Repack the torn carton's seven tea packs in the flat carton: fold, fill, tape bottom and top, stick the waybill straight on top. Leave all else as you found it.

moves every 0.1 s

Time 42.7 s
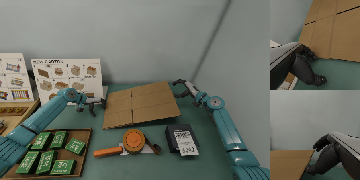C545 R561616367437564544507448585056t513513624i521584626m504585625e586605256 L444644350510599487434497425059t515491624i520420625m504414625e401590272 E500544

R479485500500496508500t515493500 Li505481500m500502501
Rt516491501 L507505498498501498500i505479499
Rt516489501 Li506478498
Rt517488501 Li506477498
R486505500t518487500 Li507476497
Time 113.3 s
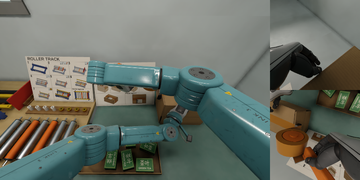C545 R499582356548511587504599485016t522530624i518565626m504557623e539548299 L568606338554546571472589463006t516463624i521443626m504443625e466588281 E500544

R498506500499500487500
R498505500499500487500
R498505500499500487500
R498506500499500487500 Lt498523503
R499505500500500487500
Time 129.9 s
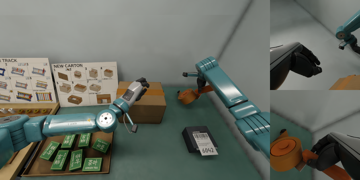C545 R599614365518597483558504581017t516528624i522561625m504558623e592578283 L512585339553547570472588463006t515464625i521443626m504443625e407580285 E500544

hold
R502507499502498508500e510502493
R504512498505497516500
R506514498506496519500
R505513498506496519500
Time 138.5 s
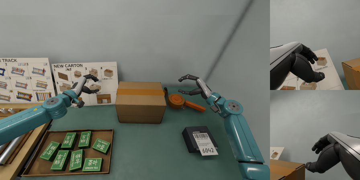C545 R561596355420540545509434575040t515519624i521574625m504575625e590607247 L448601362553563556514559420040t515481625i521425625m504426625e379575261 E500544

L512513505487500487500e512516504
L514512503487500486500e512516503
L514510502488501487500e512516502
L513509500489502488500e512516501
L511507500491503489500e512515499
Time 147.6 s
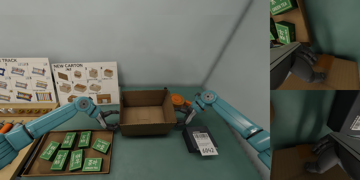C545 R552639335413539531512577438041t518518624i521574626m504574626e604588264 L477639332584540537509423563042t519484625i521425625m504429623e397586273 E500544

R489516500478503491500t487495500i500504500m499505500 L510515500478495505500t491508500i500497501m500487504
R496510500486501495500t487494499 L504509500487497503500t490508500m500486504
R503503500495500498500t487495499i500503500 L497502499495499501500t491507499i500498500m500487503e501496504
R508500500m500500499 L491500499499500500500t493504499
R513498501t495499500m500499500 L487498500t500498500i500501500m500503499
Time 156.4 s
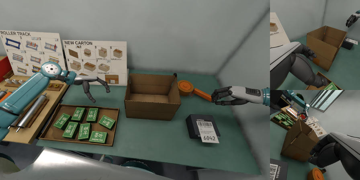C553 R591604312464591521422458546006t515537624i521557626m504558625e613587227 L457612327546573449430495429070t515496624i521411626m504411625e386584270 E512552

L484516490525522509500
L485517489525522509500
L485517489524523509500
L484517488524523509500
L484518488525522509500
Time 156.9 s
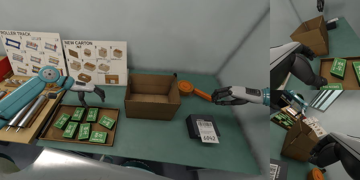C553 R591604312463591521422458546006t515537624i521557626m504558625e613587227 L447622322516596476407507464070t515496624i521411626m504411625e382581265 E512552

L484518488525522509500
L484518488524522509500
L484517489523521509500
L490511493514514506500
L497503497505505502500
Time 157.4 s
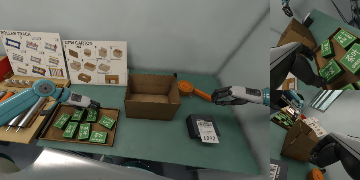C553 R591604312463591522422458546006t515537624i521557626m504558625e613587227 L439631318500599513400500502070t515496624i521411626m504411625e376576256 E512552

hold
L500500500
L500502500
L500513500
L500525501
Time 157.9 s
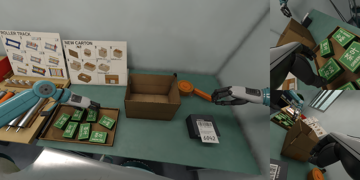C553 R591604312464591521422458546006t515537624i521557626m504558625e613587227 L438633318500599514400500502070t515496624i521411626m504411625e377577256 E512552

L500529501
L500528501
L500526500
L500523499
L499513500
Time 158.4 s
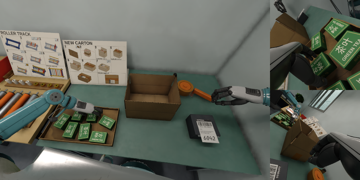C553 R591604312464591521422458546006t515537624i521557626m504558625e613587227 L438646318500599514400500502070t515496624i521411626m504411625e381584255 E512552

L500505500
L500500500
Lt500497500i500501500m500503500
Lt500495500i500504500m500505500
Lm500505500
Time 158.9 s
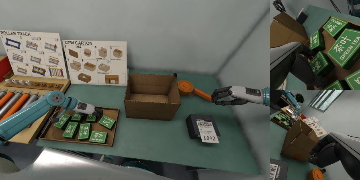C553 R591604312464591521422458546006t515537624i521557626m504558625e613587227 L438648318500599514400500502067t515494624i521412626m504413625e381585255 E512552

Lt500495500i500504500m500505500
Lt500496500i500504500m500505500
Lt500496500i500504500m500505500
Lt500496500i500504500m500505500
Lt500496500i500504500m500505500
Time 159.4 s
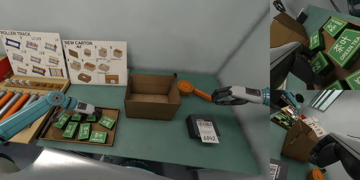C553 R591604312464591521422458546006t515537624i521557626m504558625e613587227 L438648318500599514400500502054t515487624i521418626m504420625e381585255 E512552

Lt500496500i500505500m500505500
Lt500501500i500505500m500500499
Li500505500
Lt500497500i500502500m500502500
Lt501489499i500504499m500504500
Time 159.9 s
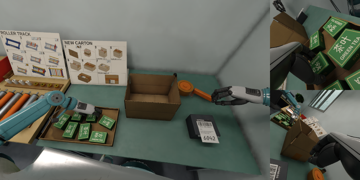C553 R591604312464591521422458546006t515537624i521557626m504558625e613587227 L438648318500599514400500502051t515488625i521423626m504422625e381584255 E512552

Lt501483498i500508499m500506500
L500498500t501483497i500509498
L500485500t501483497i500511498m500507498
L500470500m500508498
L500463500
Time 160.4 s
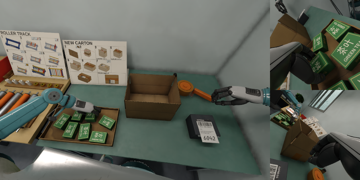C553 R591604312463591521422458546006t515537624i521557626m504558625e613587227 L438644318500599514400500502047t515485624i521423625m504423625e379581255 E512552

L500465500
L500478500
L500492500
hold
hold
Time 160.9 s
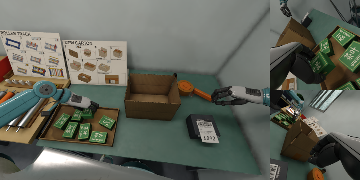C553 R591604312463591521422458546006t515537624i521557626m504558625e613587227 L438632318500599514400500502047t515485624i521424625m504424625e376577256 E512552

L518480505e505504512
L536460510500501500500e511507526
L543451513500502500500
L543452513
L544456513500501499500
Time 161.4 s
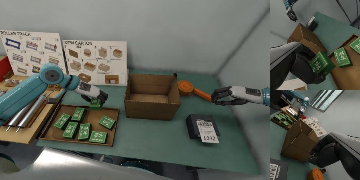C553 R591604312464591521422458546006t515537624i521557626m504558625e613587227 L452616322500599514400500504047t515485624i521424625m504424625e383580270 E512552

L546460513500502499500
L550467513
L553474514
L557482515500501500500
L560488515501502500500
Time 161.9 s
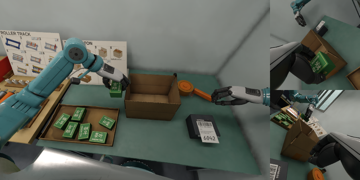C553 R591604312464591521422458546006t515537624i521557626m504558625e613587227 L479599329501599513400500506047t515485624i521424625m504424625e406583293 E512552

L562493515501502499500
L563496515
L563497516500501499500
L563498516
L559502515501501499500
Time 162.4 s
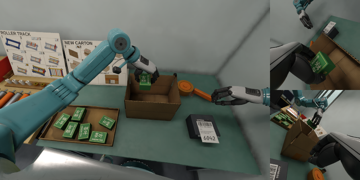C553 R591604312464591521422458546006t515537624i521557626m504558625e613587227 L516595337501599513400500509047t515485624i521424625m504424625e436579306 E512552

L553508513501501499500
L543517512501501499500
L532527510
L520539508t500483497
L511549506
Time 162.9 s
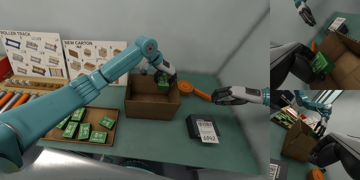C553 R591604312464591521422458546006t515537624i521557626m504558625e613587227 L536604342501599513401499510047t515485624i521424625m504424625e455577306 E512552

L505554505
L502555505
L501554504
L502550503
L501543502
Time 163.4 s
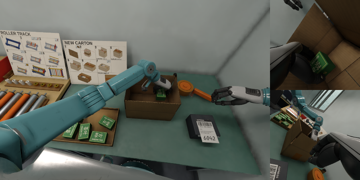C553 R591604312464591521422458546006t515537624i521557626m504558625e613587227 L539634345501599513401500510047t515485624i521424625m504424625e460583300 E512552

L500535501e507502497
L499527500e503498501
L499520500t500488499i500508499m501506499e503497501
L499511500t500496500i500503500m500502500e502498501
Lt500501500i500499500m500499500e501500500
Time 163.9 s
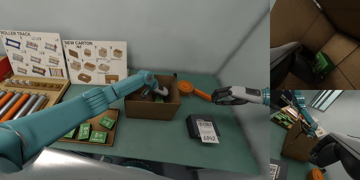C553 R591604312464591521422458546006t515537624i521557626m504558625e613587227 L539647345501599514400500510047t515485624i521424625m504424625e462583299 E512552

Lt500501500i500498500
Lt500501500i500498500m500498500
Lt500502500i500498500m500497500
Lt500505500i500495500m500493500
Lt500504500i500495500m500495500
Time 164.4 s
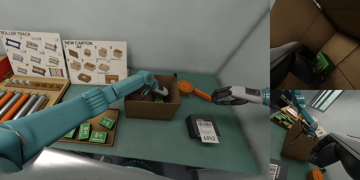C553 R591605312464591521422458546006t515537624i521557626m504558625e613587227 L539647345502599514400500510055t515489624i521420625m504419626e462583299 E512552

Lt500502500
hold
Lt500499500
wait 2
L500481500
L500462500
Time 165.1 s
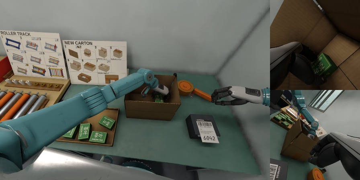C553 R591605312463591521422458546006t515537624i521557626m504558625e613587227 L539642345502599514400500510059t515491624i521417625m504416626e461583299 E512552

L499450499
L498446498
L498440497
L496438496
L490442494498499500500
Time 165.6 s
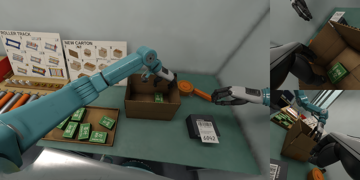C553 R591605312463591521422458546006t515537624i521557626m504558625e613587227 L538615344502599514400500510059t515491624i521416625m504416626e453577306 E512552

L482450492496497500500t500502500i500497500m500497500e481485512
L471463488494494499500t500508500i500491500m500492500
L460475485491491498500t500513500i500486500m500486500
L448487481488489498500t501514500i500485500m500483500
L439496479487487498500t500512499i500491500
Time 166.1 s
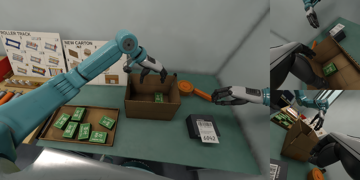C553 R591604312463591521422458546006t515537624i521557626m504558625e613587227 L520596336503600503400503497085t515502625i521402626m504403626e436575308 E512552

L435501477486485498500i500495499
L434503476485485498500t500504499
L434503477485486498500t500502500
L434504478486485498500i500499500
L435507479488485498500
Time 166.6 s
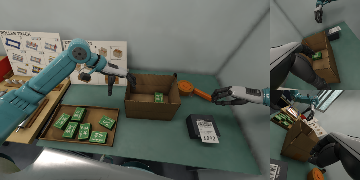C553 R591604312463591521422458546006t515537624i521557626m504558625e613587226 L482597323510597479406503466096t515510624i522397625m504397626e402579293 E512552

L436510481490485498500
L440513484492485498500
L444516487494485499500
L451517490496486499500e459450460
L459517493498488500500e466428474
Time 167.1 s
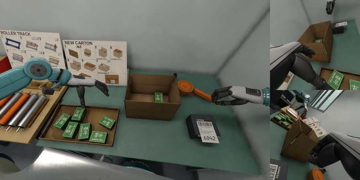C553 R591604312463591522422458546006t515537624i521557626m504558625e613587227 L455604316520594472417501444096t515510624i521397625m504396626e373563268 E512552

L464517494499490500500e479408490
L461518494499489500500e493408500
L453520496500485501500e502432498
L448523496501483501500
L445525495501483500500
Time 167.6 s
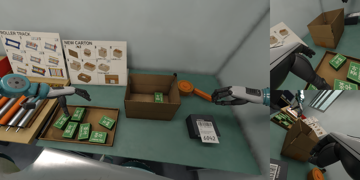C553 R591604312463591521422458546006t515537624i521557626m504558625e613587226 L433614314526594477433500426096t515510624i521397625m504396626e368526264 E512552

L444526492500483500500
L444527491499483501500
L448525491499485501500
L455522492500487500500
L460520493500488500500
